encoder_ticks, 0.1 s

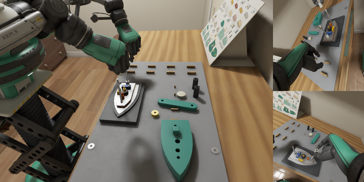R joints 107 53 -86 128 68 -70 86, 461 -46 178, 1 33 -94, 100 1 1, 2, tips 15 34 125, 16 59 126, 7 43 69, -10 41 61, -21 40 56. L joints 122 81 -115 129 92 -50 0, 426 199 90, 0 0 -100, -68 73 0, 13, tips 15 -28 125, 15 -66 126, 7 -44 73, -9 -40 66, -21 -39 59. Torso joints 229. Base. Camera 615 -492 442, -19 78 -60, 98 18 -9
3269,2649,1069,3504,2817,1251,3029,2,15,34,125,16,59,126,7,43,69,-10,41,61,-21,40,56,3436,2970,740,3517,3090,1483,2050,13,15,-28,125,15,-66,126,7,-44,73,-9,-40,66,-21,-39,59,229,0,0,2048

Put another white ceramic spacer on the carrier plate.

3273,2655,1051,3532,2808,1254,3053,0,16,39,123,16,54,125,7,43,69,-10,41,61,-21,40,56,3436,2969,739,3516,3090,1484,2050,12,15,-28,125,15,-66,126,7,-44,73,-9,-41,65,-21,-39,59,229,0,0,2048
